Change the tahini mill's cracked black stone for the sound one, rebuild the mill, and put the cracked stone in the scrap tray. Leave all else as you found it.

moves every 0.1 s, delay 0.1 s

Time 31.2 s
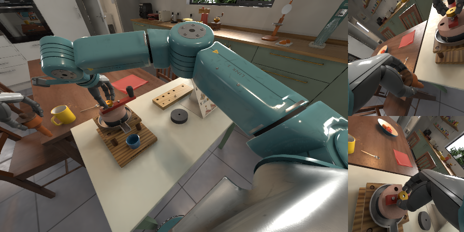C545 R430572339499600501512499599029t515524624i521568625m504569625e501522318 L372575316500600500503500400046t514486624i521426625m504424625e383546224

R501500500499537500500t500501500i500500501m500501500
R500500500500522500500t501505499i500499499m500501499
R500501500500496499500t501511498i500495498m500498499
R500501500500469499500
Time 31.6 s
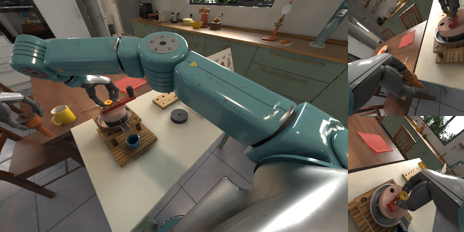C545 R430572339500600500541500591025t515527623i521566625m504568624e493524311 L372575316500600500503500400046t515486624i521426625m504424625e384546224

R501500500500453500500t500507499i500496499
R502500499500445500500t499508499
R501500499500440500500
R502500500500438500500
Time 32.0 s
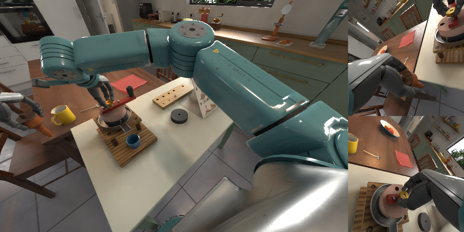C545 R430572338500600500458500591023t517528624i521565624m504567624e511521325 L372575316500600500503500400046t515486624i521426625m504424625e383546224

R502500500500440500500
R502500500500446500500
R502500501500455501500t499504499i500498500m500499500
R501500502500469501500t500501500i500499500
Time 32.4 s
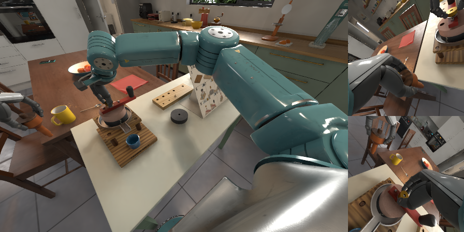C545 R431572338500600500411500546023t517528624i522565624m504567625e525526332 L372575316500600500503500400046t515486624i521426625m504424625e383546224

R501500502500489501500t500499500i500501500m500501500
R500501501500518500500t499498500i500501500e494499498
R499501501500541500500t499498500i500502500m500503500
R498500501500553501500t499498500i500501500
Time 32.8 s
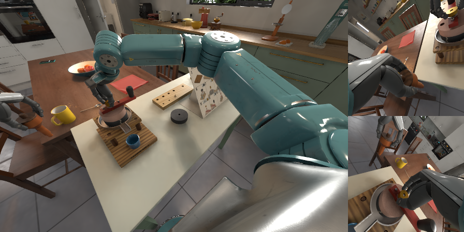C545 R431573338500600500421500561027t517526624i522567625m504568625e523526331 L371575316500600500503500400046t515486624i521426625m504424625e383546224

R498499501500558501500i500501500
R499499501500561500500i500500499
R499500501500561500500t499501500i499500501m500499501
R499500500501555500500i499498501m500496501
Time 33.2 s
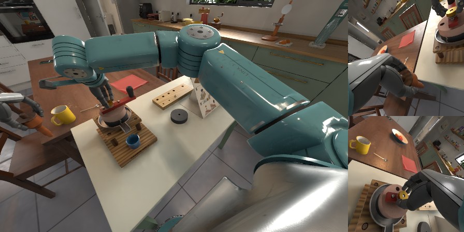C545 R430573339499600500495500600030t516524624i522568624m504570625e505523322 L371575316500600500503500400046t515486624i521426625m504424625e383546224

R500500500501548500500t499501500
R501500500500535500500t499504499i500499499m500499499
R500500500500520500500t500509499i500497499m500499499
R500500500500493500500t501513497i500495498m500497498
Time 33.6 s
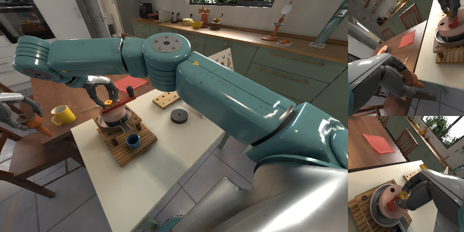C545 R430573339499600500545500589025t515527624i521566625m504567625e492526310 L372575316500600500503500400046t515486624i521426625m504424625e384546224

R500500500500468500500m500497499
R501500500500452500500i500494499
R501500500500444500500i500495499
R501500500500439500500t499510498 Lt503472494
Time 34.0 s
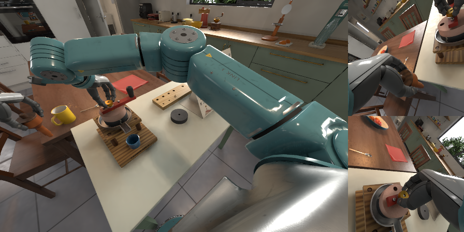C545 R430573339500600500477500597023t517528624i521565625m504566625e507523322 L371575316500600500502500400046t515486624i521426625m504424625e383546225

R501500499500438500500
R502500499500440500500t498510498
R501500500500446500500
R501500501500457501500t499505499i500497500m500499500
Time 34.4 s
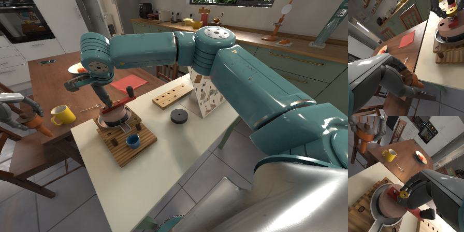C545 R431573338500600500418500557023t516528624i521565625m504566625e524526331 L371575316500600500503500400046t516486624i521426625m504424625e383546224

R501500501500470501500t500501500i500499500
R500500501500491501500t500499500i500501500m500501500e504507502
R500501501500520500500t500498500i500501500m500502500e493505499
R499501500500542500500t499498500i500502500m500503500
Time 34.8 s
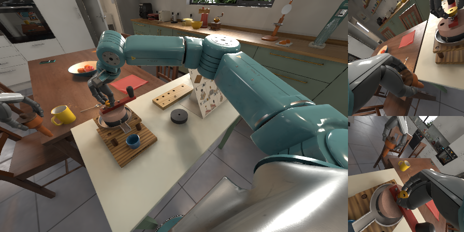C545 R431573338500600500416500554027t517526625i522567625m504568625e525529332 L372575316500600500502500400046t516486624i521426625m504424625e383546224

R498500501500554500500t500497500i500502500m500503500
R498498501500559501500i500502500
R499499500500561500500i500501500
R499500501500560500500t499504499i499498500m500498500
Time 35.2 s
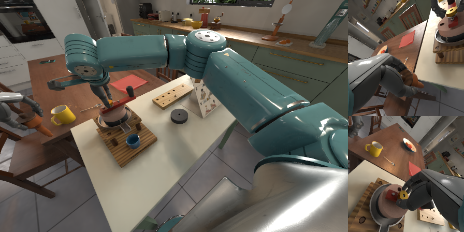C545 R430572339499600499486500599031t517523625i522569625m504570625e510525325 L372575316500600500503500400046t516486624i521426625m504424625e383546224

R500500501501555500500i499499500m501500500
R500500500501548500500t499508499i499497500m500499500
R500500500500534500500t500510498i500495499m500498500
R500501500500518500500t501510498
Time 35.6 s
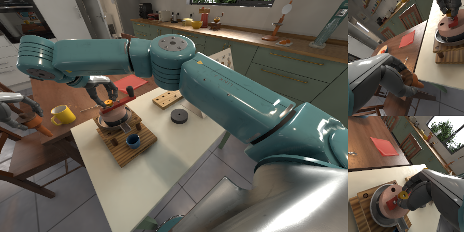C545 R430572339499600500544500590024t514528624i521566625m504568625e493527312 L372575316500600500503500400046t516486624i521426625m504424625e384546225

R501500501500490499500t502510498i500495499m500497500
R500500500500465499500i500495499m500498499
R501500500500451500500m500498499
R501501500500443500500t499509498
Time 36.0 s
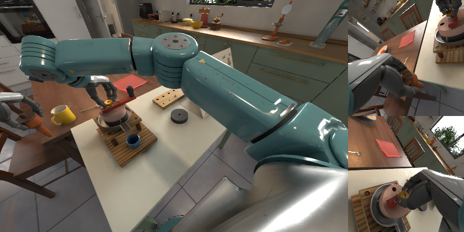C545 R430572339500600500506500600023t517528624i521565625m504567625e502525319 L372575316500600500502500400046t516486624i521426625m504424625e383546224

R501500499500439500500
R502500499500438500500
R502500500500441500500
R502500500500447500500t497509498
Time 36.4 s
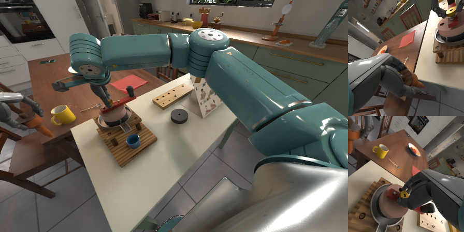C545 R430572338501600500422500563022t517529624i521565625m504567624e521527331 L372575316500600500503500400046t516486624i521426625m504424625e383546224

R502500501500458501500t499504499i500498499m500499500
R501500502500471501500t500499500i500499500m500499500
R501500502500495501500i500501500m500501500
R500501501500524500500t499498500i500502500m500502500e493497497
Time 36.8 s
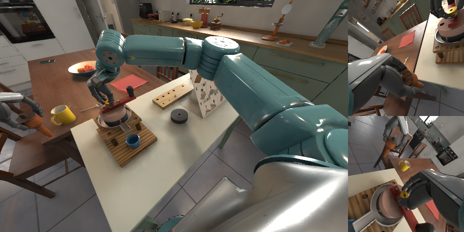C545 R431572338500600500409500543025t518527624i522567625m504567625e526530333 L372575316500600500503500400046t516486624i521426625m504424625e383546224

R499501500500544500500t499498500i500502500m500503500
R498500500500554501500t499497500i500502500m500503500
R498499501500559501500i500502500m500501500
R499499501500561500500t500499500
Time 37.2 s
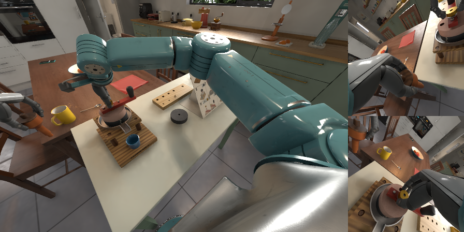C545 R430573339499600500456500590030t517525624i522569625m504570625e514527328 L371575316500600500503500400046t516486624i521426625m504424625e383546224

R499499501500559500500t498503500i500497500m500498501
R500500500501554500500m500496501
R500500500500546500500t498501500i500499500m500499500
R500500500500533500500t500504499i499500499
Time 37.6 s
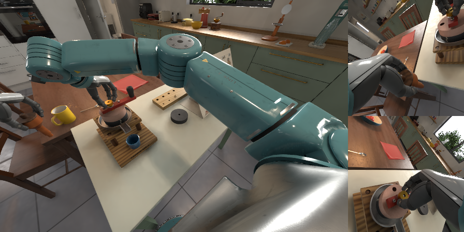C545 R430573339499600500539500592027t515525624i522567625m504568625e496527315 L371575316500600500503500400046t516486624i521426625m504424625e384546225

R500500500500520500500t501507498i499498499m500500499
R501500500500509499500t501510498i499496499
Rt501507499
Rt501507499m501498500
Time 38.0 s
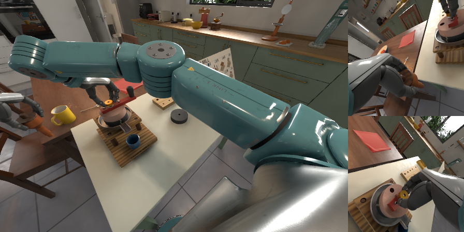C545 R430573339500600500550500587024t515528624i521566625m504568625e490528309 L371575316500600500503500400046t516486624i521426625m504424625e383546224

Rt501508498i500495499
hold
R500500501501488500500t501510498i500494499m500497499
R500500501501468500500
R501500500500454500500
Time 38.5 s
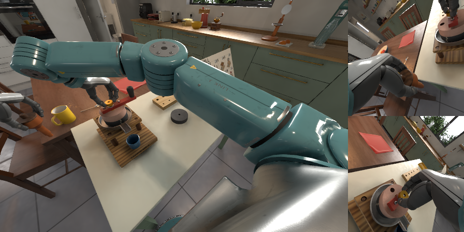C545 R430573339500600501531499595023t515528624i521565625m504567625e496527315 L371575316500600500503500400046t516486624i521426625m504424625e384546225

R501501500499446500500m500498500
R500501499499441500500
R501501499500439500500
R501501499500439500500
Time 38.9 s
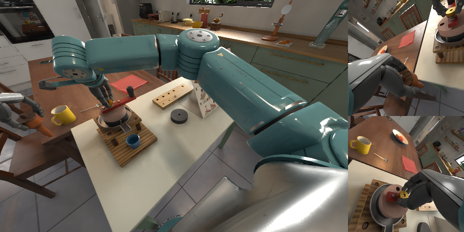C545 R430573339500600501452500588023t516528624i521565625m504566625e515526328 L371575316500600500503500400046t516486624i521426625m504424625e383546225

R501501499500445500500t499510498i500495499 Lt501473494m500511497
R501500500500453501500t499506498i500497499m500499499
R501501500500466501500t500502500i500499500m500499500
Rt500499500i500501500m500501500
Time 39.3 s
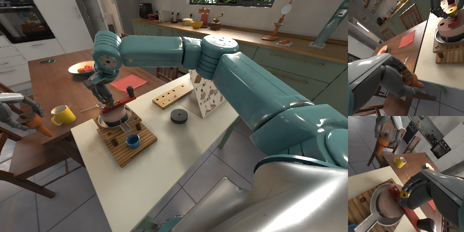C545 R431573338499600501407499536024t517527624i521567625m504567625e526530333 L371575316500600500503500400046t515486624i521426625m504425625e383546224

R500501500499514500500t500498500e494503499
R499501500499539500500t500498500i500502500m500502500
R498500500500553500500t500497500i500502500m500503500
R498499501500558500500t500497500i500503500m500503500
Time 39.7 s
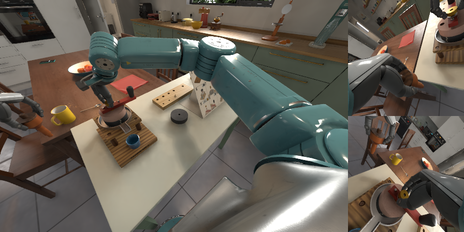C545 R431573338500600500433500574028t517525624i521569625m504569625e520529331 L371575316500600500503500400046t515486624i521426625m504425625e383546224

R499499502500561500500t500497500
R499500502501561500500t499502500i500498500m500498500
R499500501501556500500i500499500m500499500
R500499500500550500500t499507499i500497500m500498500
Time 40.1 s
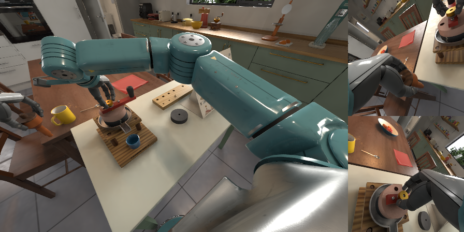C545 R430573339499600500521500598029t515525625i521569625m504569625e501527319 L371575316500600500503500400046t515486624i521426625m504425625e384546224

R501500500500537500500t500510498i500495499m500498499
R500500500501522500500t501511497i500494498m500497499
R500500500501496500500t501511498i500494499m500497499
R500500500500469500500t501508498i499496499
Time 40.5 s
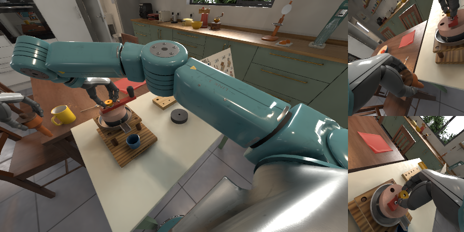C545 R430573339499600501536500593023t515528624i521566625m504567625e493528312 L372575316500600500503500400046t515486624i521426625m504425625e384546225

R501500500500453500500e540496535
R501500500500444499500t500509498i499496499
R501500499500440499500i500496499
R502500499500438500500
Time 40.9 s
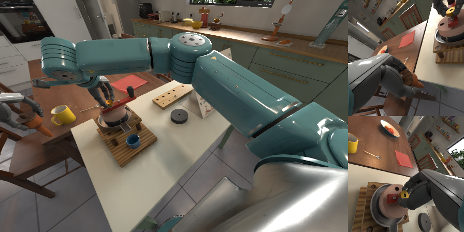C545 R430573339500600501458500591023t517528624i521566625m504567625e511527326 L371575316500600500503500400046t515486624i521426625m504425625e383546225

R502500500500440500500t498509498
R502500500500445500500
R502500501500455501500t499505499i500497500
R501499501500469501500t500501500i500499500m500499500
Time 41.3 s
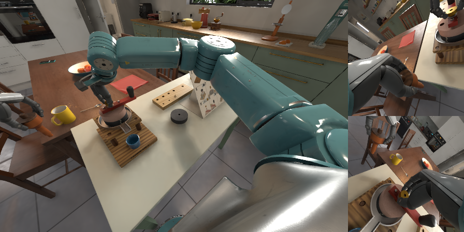C545 R431573338500600501409500541023t517528624i521566625m504567625e525531333 L371575316500600500503500400046t515486624i521426625m504425625e383546224

R500500501500490501500t500499500i500501500m500501500e504508502
R500500501500519500500t499498500i500501500m500502500
R499500501500542500500t499498500i500502500m500503500
R499500501500554500500t499498500i500502500m500503500e470491488
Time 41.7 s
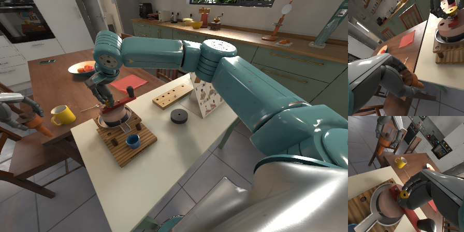C545 R431573339500600500422500562027t517526624i521568625m504569625e523530332 L371575316500600500503500400046t515486624i521426625m504425625e383546224

R498500500500559501500t500498500m500501500
R498500501500561501500
R499499501500560500500t499503500i500498500m500498501
R500499500500555500500t499501500i500496500m500496501
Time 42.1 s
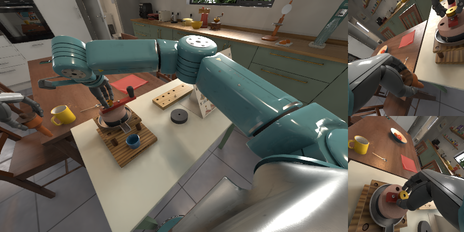C545 R430573339499600500496500600030t516524624i521569625m504570625e505528322 L371575316500600500503500400046t515486624i521426625m504425625e383546224

R500500500501547500500t499501500m500496500e458495465
R500500500501534500500t500504499i500499499m500500499
R500499500500518500500t500508498i500498499m500501499
R500500500500490500500t500511497i499496498m500500499
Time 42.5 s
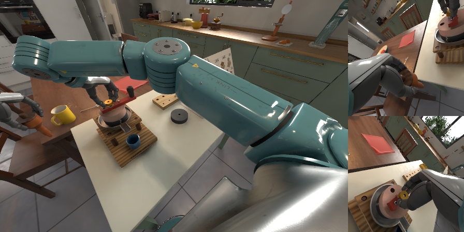C545 R430572339499600500544500590025t515527624i521566625m504568625e492527311 L372575316500600500503500400046t515486624i521426625m504425625e384546224

R500500500500465500500t500506499i499498500m500501500
R502500500500451500500t500505499i500497500m500499500
R502500499500444499500t499506499i500496500m500498500
R502500499500439499500t498508498i500496499
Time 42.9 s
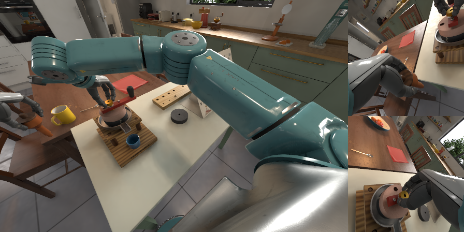C545 R430572339500600500475500597023t517528624i521565625m504567625e507525323 L372575316500600500502500400046t515486624i521426625m504425625e383546224

R502500499500438500500
R502500499500441500500t498509498i500495498m500498499
R502500500500447500500
R502499501500458501500t499504499i500497499
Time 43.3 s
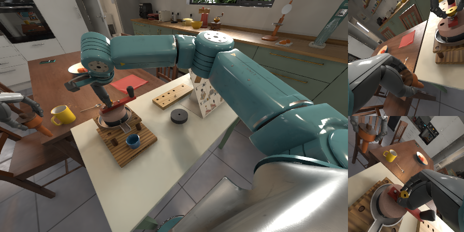C545 R431572338501600501417500556023t517529624i521565624m504567625e524528332 L372575316500600500503500400046t515486624i521426625m504425625e383546224

R502499501500471501500t500499500i500500501m500500501
R501500501500495501500t500499500i500501500m500501500e503507502
R500500501500524500500t499498500i500501500m500502500
R499500501500544500500t499498500i500502500m500503500
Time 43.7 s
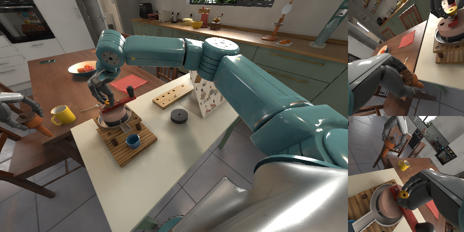C545 R431572338500600500417500557027t517526624i521567625m504569625e525530332 L372575316500600500503500400046t515486624i521426625m504425625e383546224

R498499501500554500500t500498500
R499500501500559501500t500498500
R499500501500561501500
R499500501500560500500t498503500i500497500m500497500
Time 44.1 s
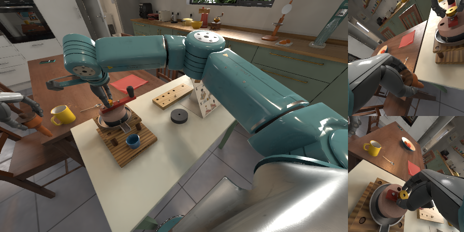C545 R431572339499600500477500597030t517524624i521568625m504570625e510526325 L372575316500600500503500400046t515486624i521426625m504425625e383546224

R499500500500554500500t499502500i500499500m500499500
R500500500500546500500t499506499i500497499m500499500
R501500500500533500500t501509498i500496499m500499499
Rt501509498i500495499
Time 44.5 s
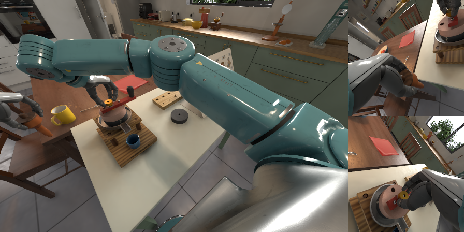C545 R431572339499600500543501590025t515527624i521566625m504569625e493527312 L372575316500600500503500400046t515486624i521426625m504425625e384546224

R500500500501487500500t501509498i499495499m500497499
R500500500501464500500i499494499e532498529
R501500500500450500500
R501500500500443499500
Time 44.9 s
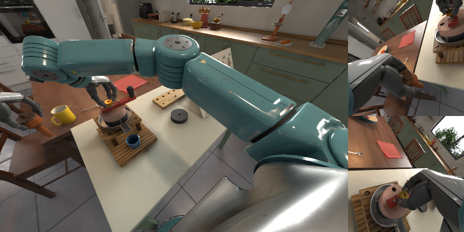C545 R430572339499600500493500600023t516528624i521565625m504567624e503526321 L372575316500600500502500400046t515486624i521426625m504425625e383546224

R501500499500439499500
R501500499500438500500t499509498
R501500499499442500500
R502500499500448500500t499508498
